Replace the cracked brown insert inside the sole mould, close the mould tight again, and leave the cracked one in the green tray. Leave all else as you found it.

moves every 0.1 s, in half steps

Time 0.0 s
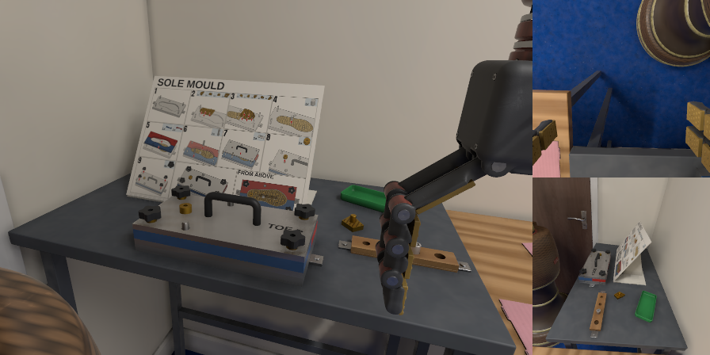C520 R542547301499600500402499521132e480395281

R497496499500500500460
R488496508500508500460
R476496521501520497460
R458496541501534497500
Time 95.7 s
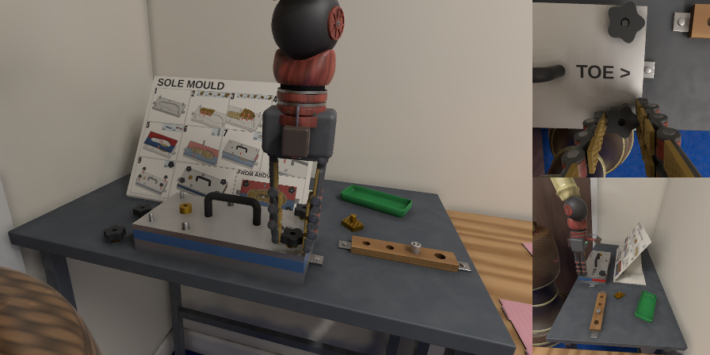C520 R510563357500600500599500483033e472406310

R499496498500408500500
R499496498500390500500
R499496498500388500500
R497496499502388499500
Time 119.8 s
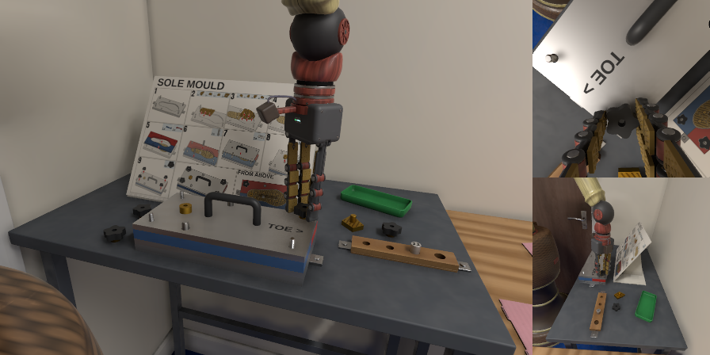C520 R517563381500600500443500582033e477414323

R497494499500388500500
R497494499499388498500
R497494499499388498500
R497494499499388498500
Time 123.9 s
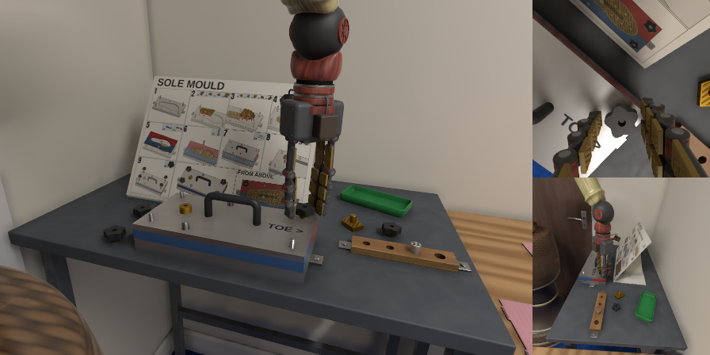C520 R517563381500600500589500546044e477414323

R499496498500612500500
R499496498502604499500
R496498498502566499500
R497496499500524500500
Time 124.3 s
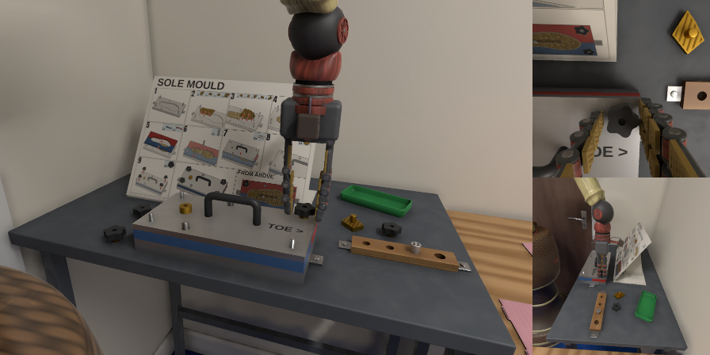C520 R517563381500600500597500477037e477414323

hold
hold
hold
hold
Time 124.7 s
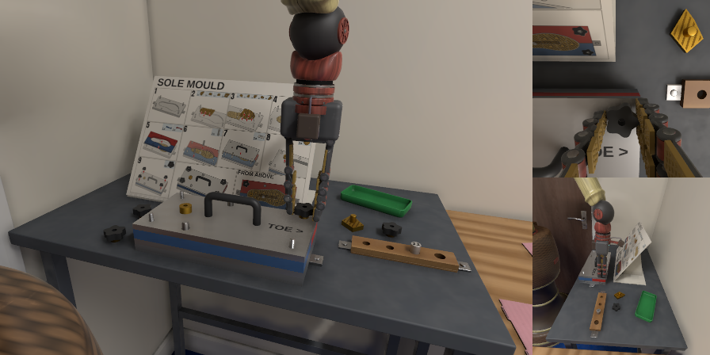C520 R517563381500600500597500477033e477414323

R497496499502454499500
R497496499502406499500
R497496499500388500500
R497496499500388500500
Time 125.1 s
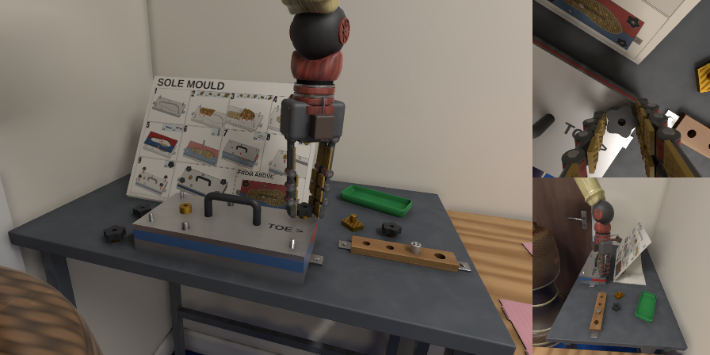C520 R517563381500600500592500540033e477414323

R497496499500386500500
R497496499500386500500
R497496499500386500500
R497496499500386500500
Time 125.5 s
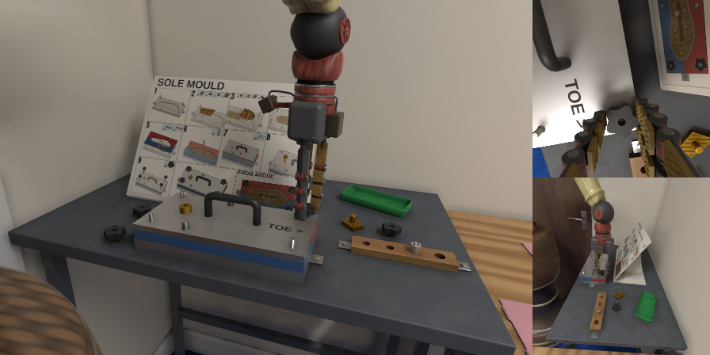C520 R517563381499600500541501591033e477414323

R497496499500386500500
R497496499502386499500
R497496499502386499500
R497496499500386500500
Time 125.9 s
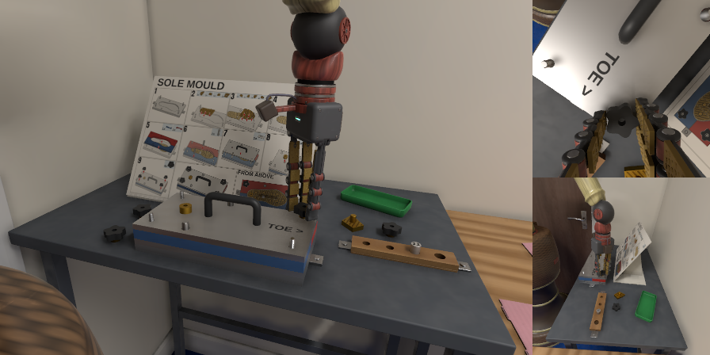C520 R517563381500600500450500587033e477414323

R496496498500386500500
R496496498502388499500
R496496498499388498500
R496496498499386498500
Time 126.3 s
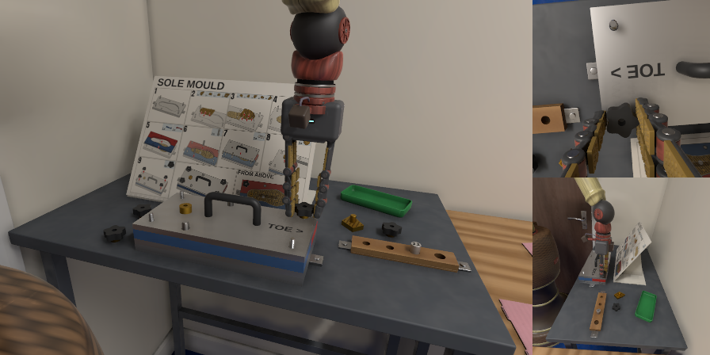C520 R517563381500600500402500521033e477414323

R496496498499388498500
R496496498499388498500
R496496498499388498500
R496496498501388497500
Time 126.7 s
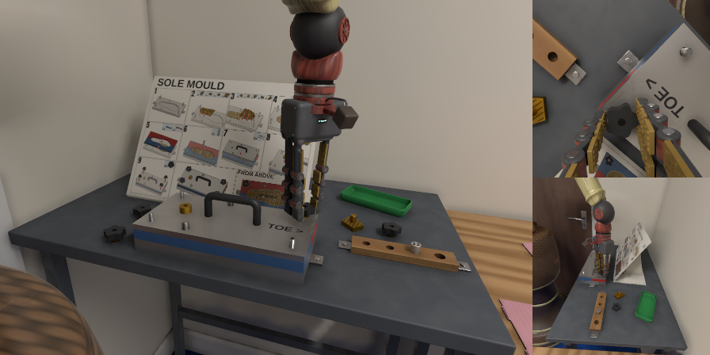C520 R517563381500600500419500442033e477414323

R496496498502388499500
R496496498502388499500
R496496498501388497500
R496496498501394497511
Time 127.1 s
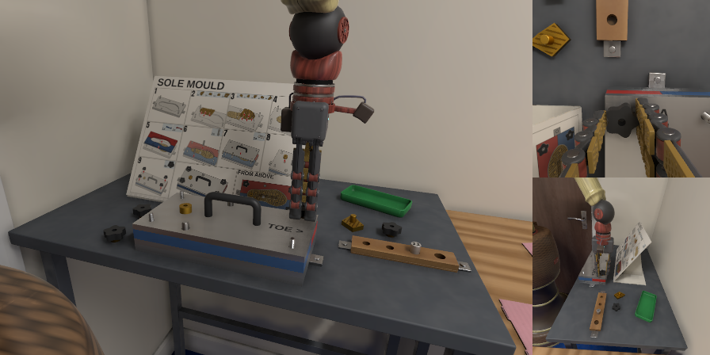C520 R517563381500600500479500402033e477414323

R496496498502432499500
R498496497500472500500
hold
hold
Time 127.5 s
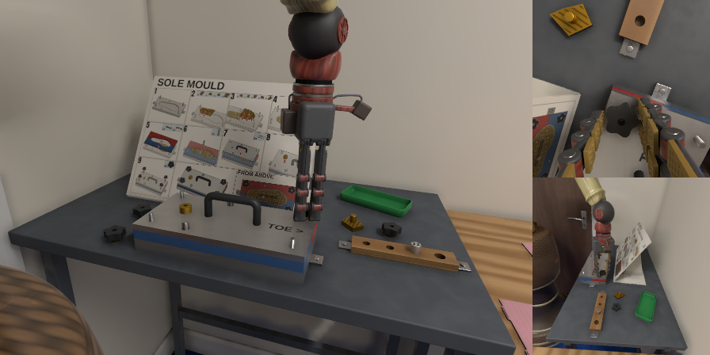C520 R517563381500600500511499401042e477414323

R499496498502500499500
hold
hold
hold
hold
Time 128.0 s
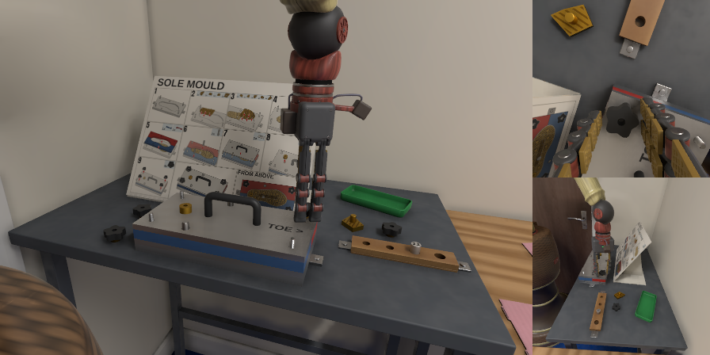C520 R517563381500600500511500401044e477414323

R499496498500546500500
R499496498501594502500
R499496498501612502500
R499496498500612500500
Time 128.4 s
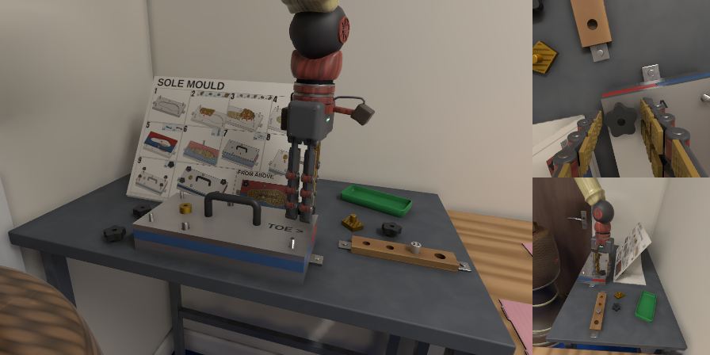C520 R517563381500600500457500410044e477414323

R497496499500612500500
R496498498500612500500
R498498497500612500500
R498496497500612500500
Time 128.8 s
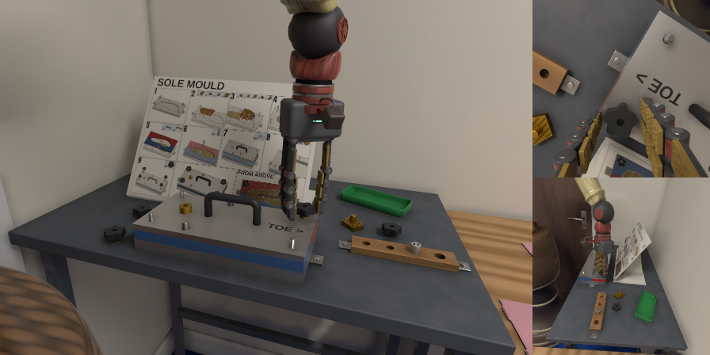C520 R517563381500600500404500471044e477414323

R499496498500612500500
R499496498501612502500
R499498498501612502500
R499496498500612500500
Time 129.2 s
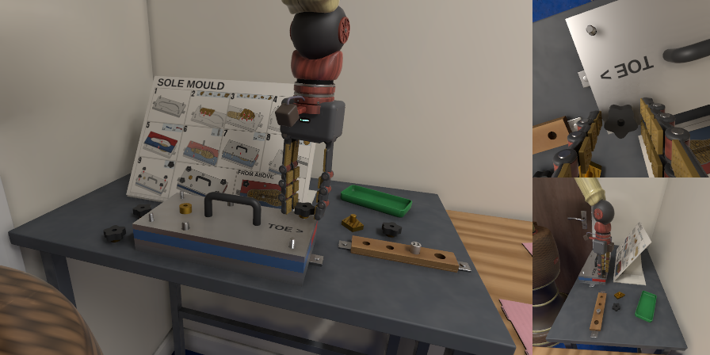C520 R517563381500600500421500561044e477414323

R498496497500610500500
R496496498500610500500
R496498498500612500500
R497496499500612500500
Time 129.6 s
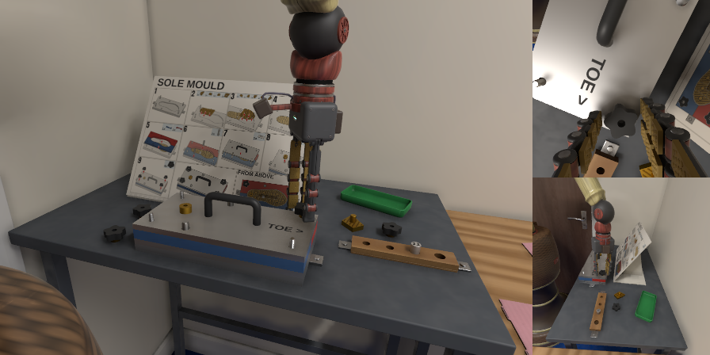C520 R517563381500600499491501600044e477414323

R499496498502612499500
R499496498502612499500
R498498497501612502500
R499496498501612502500
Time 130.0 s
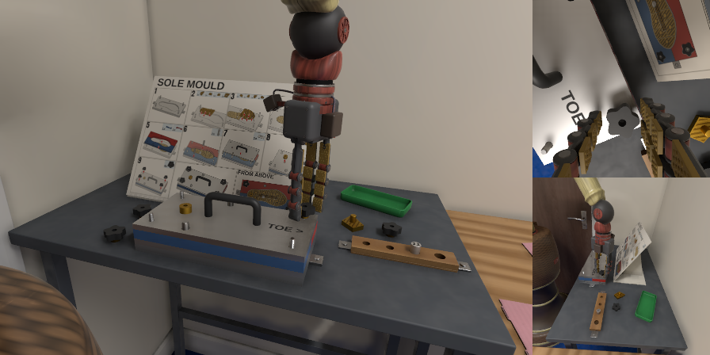C520 R517563381499600500568500573044e477414323

R499496498500612500500
R497496499500612500479
R497498499500612500500
R497498499500604500500
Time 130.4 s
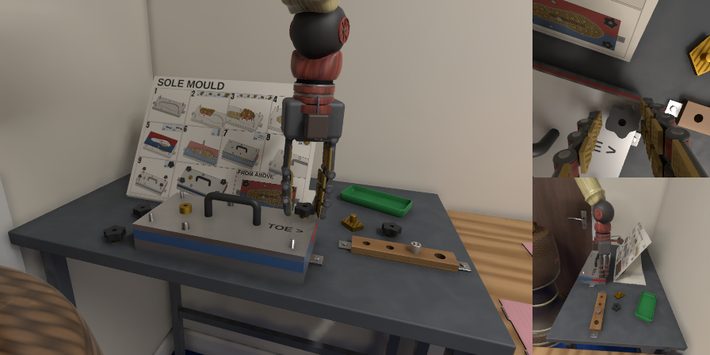C520 R517563381500600500600500498044e477414323

R499496498502564499500
R499496498502524499500
hold
hold
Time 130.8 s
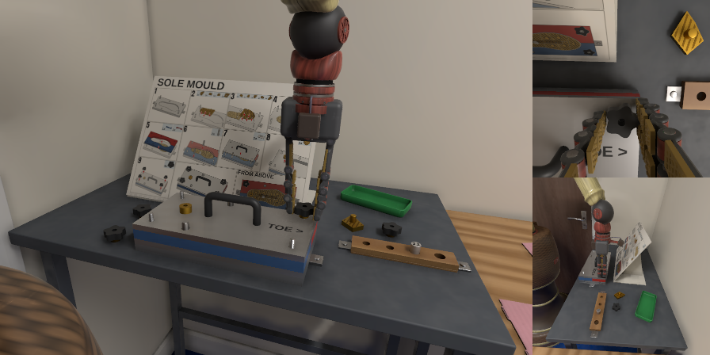C520 R517563381500600500598500479034e477414323

hold
hold
R497496499500452500500
R497496499500406500500
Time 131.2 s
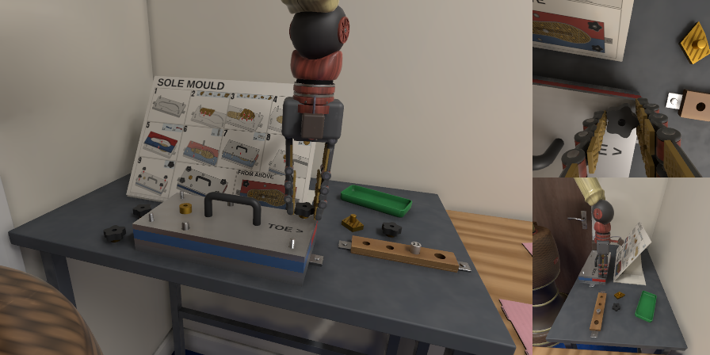C520 R517563381500600500600500492033e477414323

R499496498500390500500
R499496498499388498500
R497496499499388498500
R497496499500388500500
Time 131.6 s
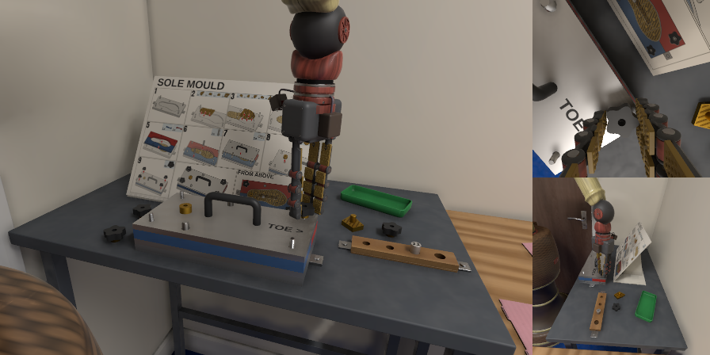C520 R517563381500600500565501576033e477414323

R497496499500388500500
R497496499502388499500
R497496499502388499500
R497496499500388500500
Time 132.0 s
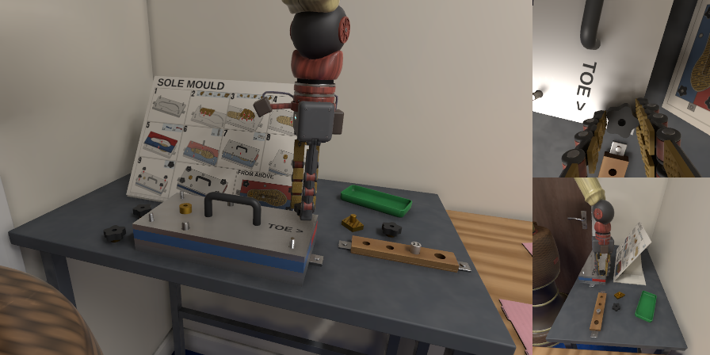C520 R517563381500600500498500600033e477414323

R497496499500388500500
R497496499500388500500
R497496499500388500500
R497496499502388499500
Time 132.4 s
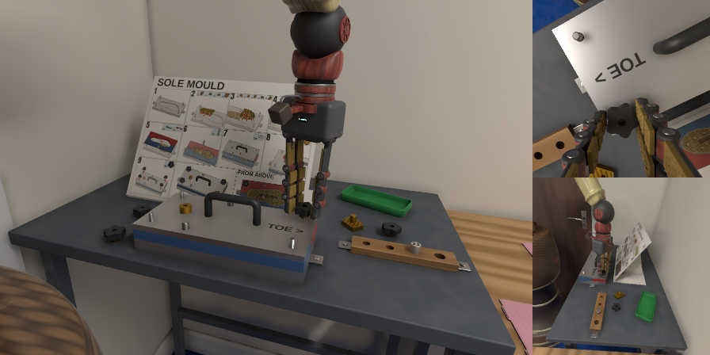C520 R517563381500600500418500557033e477414323

R497496499502388499500
R497496499499388498500
R496496498499388498500
R496496498502388499500
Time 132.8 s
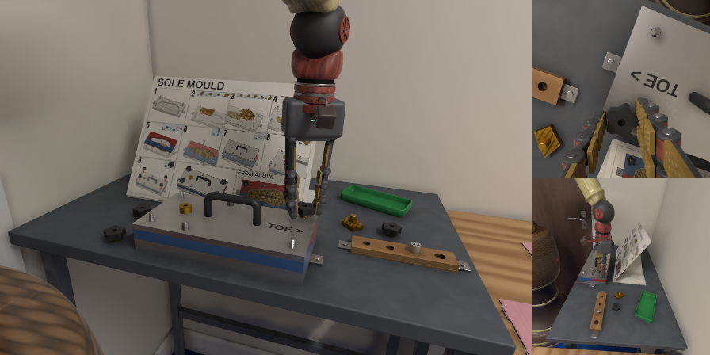C520 R517563381500600500403500477033e477414323

R496496498502388499500
R496496498501388497500
R496496498501388497500
R496496498501388497500
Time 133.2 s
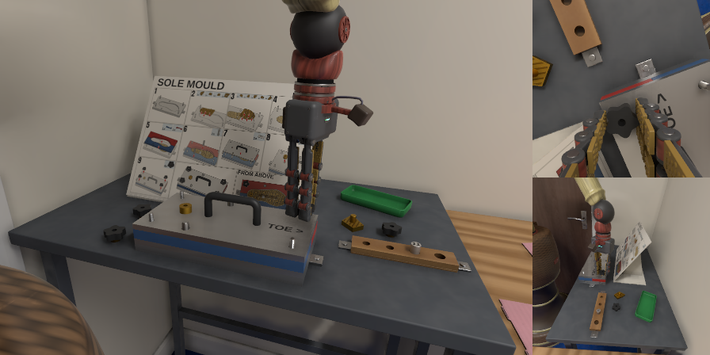C520 R517563381500600500452500412033e477414323

R496496498501388497500
R496496498502396499511
R496496498500432500500
R496496498500472500500
